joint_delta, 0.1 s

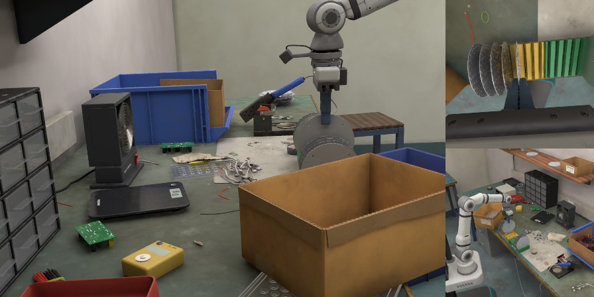R joints -28 10 101 -1 69 11, 472 218 931, 1 -1 -100, 29 -96 1, 1. Torso joints 296. Camera 250 1390 1201, 36 -89 -27, -93 -36 -5

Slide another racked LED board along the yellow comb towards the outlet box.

R547488501500511453499
